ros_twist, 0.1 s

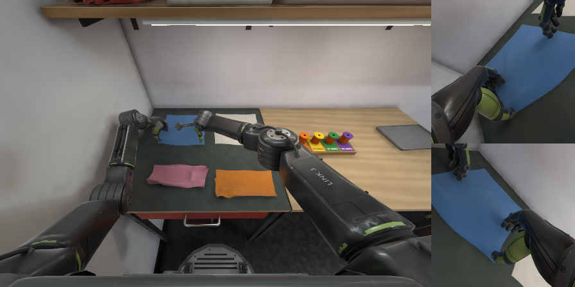R 655 84 850, 6 1 -100, 97 24 6, 60, tips 15 9 124, 21 85 125, 4 84 125, -13 85 122, -28 87 109. L 660 281 850, 5 -2 -100, -97 25 -5, 60, tips 15 -9 124, 21 -85 125, 4 -85 125, -13 -85 122, -28 -87 109. Base. Head 0 49. Camera 103 2 1414, 66 0 -75, 0 -100 0

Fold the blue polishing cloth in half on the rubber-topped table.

right_twist: {linear: {x: 0.006, y: 0.002, z: 0.000}, angular: {x: 0.00, y: 0.00, z: 0.00}}
right_gripper: {position: 0.063}
right_thumb: {thumb_x: 0.000, thumb_y: 0.000, thumb_z: 0.000}
right_index: {index_x: 0.000, index_y: 0.000, index_z: 0.000}
right_middle: {middle_x: 0.000, middle_y: 0.000, middle_z: 0.000}
right_ring: {ring_x: 0.000, ring_y: 0.000, ring_z: 0.000}
right_little: {little_x: -0.004, little_y: 0.010, little_z: 0.000}
left_twist: {linear: {x: 0.000, y: 0.000, z: 0.000}, angular: {x: 0.00, y: 0.00, z: 0.00}}
left_gripper: {position: 0.063}
left_thumb: {thumb_x: 0.000, thumb_y: 0.000, thumb_z: 0.000}
left_index: {index_x: 0.000, index_y: 0.000, index_z: 0.000}
left_middle: {middle_x: 0.000, middle_y: 0.000, middle_z: 0.000}
left_ring: {ring_x: 0.000, ring_y: 0.000, ring_z: 0.000}
left_little: {little_x: 0.000, little_y: 0.000, little_z: 0.000}
cmd_vel: {linear: {x: 0.000, y: 0.000}, angular: {z: 0.00}}
head: {pan: 0.00, tilt: 0.00}
